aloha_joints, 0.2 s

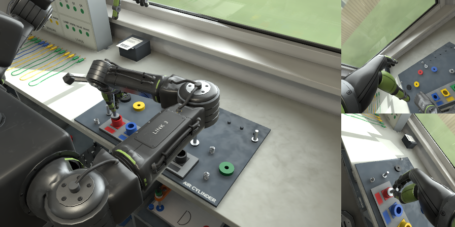R joints 92 5 -93 105 57 -73 71, 406 136 105, -1 0 -100, 82 57 -1, 3, tips 15 36 124, 24 55 125, 7 54 125, -10 43 56, -22 42 51. L joints 111 19 -56 84 70 -116 55, 490 86 425, 0 0 -100, -100 0 0, 96, tips 15 12 123, 21 -106 124, 4 -106 125, -13 -107 122, -28 -104 102. Torso joints 398. Base. Camera -62 -485 709, 59 48 -65, 61 -79 -2
[1.934, 0.339, -0.976, 1.465, 1.220, -2.017, 0.963, 1.00, 0.015, 0.012, 0.123, 0.021, -0.106, 0.124, 0.004, -0.106, 0.125, -0.013, -0.107, 0.122, -0.028, -0.104, 0.102, 1.606, 0.093, -1.618, 1.835, 0.994, -1.268, 1.240, 0.03, 0.015, 0.036, 0.124, 0.024, 0.055, 0.125, 0.007, 0.054, 0.125, -0.010, 0.043, 0.056, -0.022, 0.042, 0.051, 0.398, 0.000, 0.000, 0.000]

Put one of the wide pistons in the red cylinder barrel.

[1.934, 0.339, -0.976, 1.465, 1.220, -2.017, 0.963, 1.00, 0.015, 0.012, 0.123, 0.021, -0.106, 0.124, 0.004, -0.106, 0.125, -0.013, -0.107, 0.122, -0.028, -0.104, 0.102, 1.607, 0.087, -1.640, 1.856, 0.936, -1.280, 1.269, 0.00, 0.015, 0.046, 0.121, 0.023, 0.049, 0.123, 0.006, 0.049, 0.123, -0.010, 0.043, 0.056, -0.022, 0.042, 0.051, 0.398, 0.000, 0.000, 0.000]
